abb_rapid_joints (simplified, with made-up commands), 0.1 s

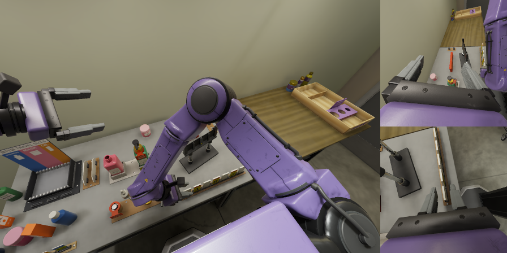R joints 111 -12 46 108 83 95 162, 308 -89 927, 0 -66 -75, -100 1 0, 32. L joints 127 70 70 120 126 44 -73, 485 106 1280, 33 -84 -44, -90 -14 -41, 94. Torso joints 843. Base. Camera 122 -28 1555, 60 -24 -76, -37 -93 0
T_ROB_R: MoveAbsJ [111.2,-11.6,45.9,107.9,83.0,95.0,161.7], v10, fine, tool0;
T_ROB_R: g_MoveTo 32.3;
T_ROB_L: MoveAbsJ [126.7,70.3,69.5,119.8,126.5,43.9,-72.6], v10, fine, tool0;
T_ROB_L: g_MoveTo 94.0;
Set_torso [843.2];
Set_base [0.0,0.0,0.0];

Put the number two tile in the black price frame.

T_ROB_R: MoveAbsJ [111.2,-11.6,45.9,107.8,83.1,95.0,161.6], v10, fine, tool0;
T_ROB_R: g_MoveTo 0.3;
Set_base [-0.1,0.0,0.0];
